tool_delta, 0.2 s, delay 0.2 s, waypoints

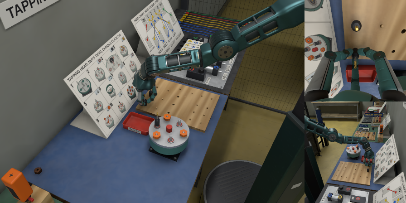R -39 819 893, 0 100 0, 60 0 -80, 14, tips 0 -15 152, 13 8 152, -13 8 152. Base. Camera 846, 0 68 73, 100 1 0

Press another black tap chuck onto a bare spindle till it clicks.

R503513429500501500486t500517491i479488486m522486485 B500500500
